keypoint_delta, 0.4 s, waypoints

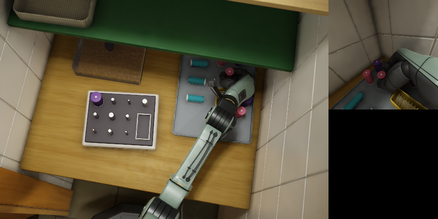R 233 1365 498, -21 71 68, 96 0 29, 12, tips 19 32 148, 21 74 150, 8 52 87, -13 48 77. Base. Camera 2273, 0 97 26, 100 0 0

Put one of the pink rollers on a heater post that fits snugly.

R462461490508500501484500495t502518495i503484494m500500494r500500495 B500500500
